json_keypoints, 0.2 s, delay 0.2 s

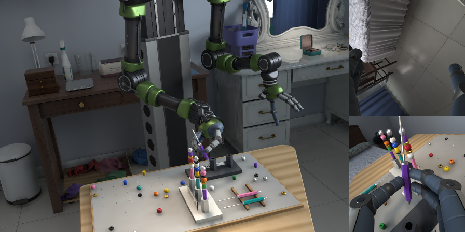R 505 -285 118, 57 -78 -25, -82 -51 -26, 7, tips 0 -13 145, 12 11 147, -12 11 147. L 438 224 68, 66 0 -76, -75 6 -65, 126, tips 0 75 145, 12 -74 147, -12 -74 147. Base. Camera 1346 -957 670, -77 52 -37, 59 81 -9
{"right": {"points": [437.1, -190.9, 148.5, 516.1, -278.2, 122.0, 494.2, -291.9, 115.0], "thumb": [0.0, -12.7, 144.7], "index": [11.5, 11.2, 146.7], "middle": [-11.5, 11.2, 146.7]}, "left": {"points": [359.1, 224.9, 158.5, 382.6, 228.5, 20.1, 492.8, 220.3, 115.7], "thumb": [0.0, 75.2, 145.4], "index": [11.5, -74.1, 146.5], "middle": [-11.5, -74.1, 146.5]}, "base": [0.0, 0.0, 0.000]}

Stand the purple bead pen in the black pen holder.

{"right": {"points": [391.7, -203.1, 120.9, 479.3, -285.8, 120.4, 464.4, -299.1, 120.4], "thumb": [0.0, -5.7, 142.2], "index": [11.5, 4.7, 144.5], "middle": [-11.5, 4.7, 144.5]}, "left": {"points": [358.6, 224.6, 158.7, 382.2, 228.4, 20.3, 492.3, 220.1, 115.9]}, "base": [0.0, -0.1, 0.000]}
